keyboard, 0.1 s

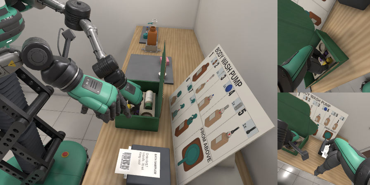R -71 346 385, 2 97 24, 100 1 -10, 72, tips 15 -12 123, 15 105 124, 6 44 75, -10 40 66, -21 39 60. L -20 497 581, -15 91 37, -97 -21 10, 5, tips 16 -32 125, 16 -59 125, 7 -45 63, -10 -43 56, -22 -41 51. Base. Camera 535, 2 59 81, 100 -4 0

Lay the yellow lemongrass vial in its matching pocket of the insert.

R> x1 L> x5 thumb -1 4 1 index 0 -3 1
